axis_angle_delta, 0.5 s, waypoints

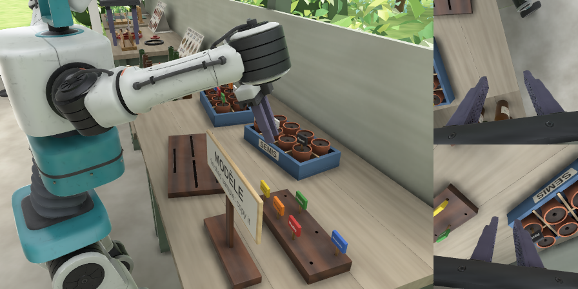R 500 -244 144, 26 -26 -93, 85 51 9, 28. L 340 351 323, 0 -1 -100, -93 37 0, 65. Base. Camera -71 -824 563, 49 73 -49, 82 -57 -2

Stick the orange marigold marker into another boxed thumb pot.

right position: -8.7 -11.8 -0.7; rotation: 0.17 0.13 -0.98 32.9
left position: 0.0 0.0 0.0; rotation: 0.98 -0.18 -0.09 0.1
base: 0.0 0.0 0.0
